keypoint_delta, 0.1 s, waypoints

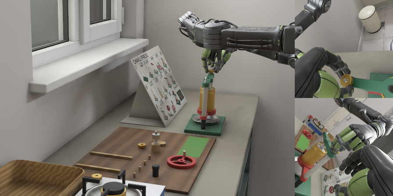R 304 381 2003, -44 80 -41, -36 -58 -73, 30, tips 15 25 124, 21 69 125, 4 70 125, -12 70 122, -28 72 109. L 269 369 1898, 1 100 1, -93 2 -36, 20, tips 15 -27 124, 24 -62 126, 6 -61 125, -10 -42 56, -22 -42 51. Base. Camera 588, 1 25 97, 100 -2 0

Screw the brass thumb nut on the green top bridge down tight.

R500499499502504505499499498t500500500i500501500m500500500r500501500l500500500 L500500500512500509487500491t500489497i500507498m500505498r500500500l501500501 B500500500
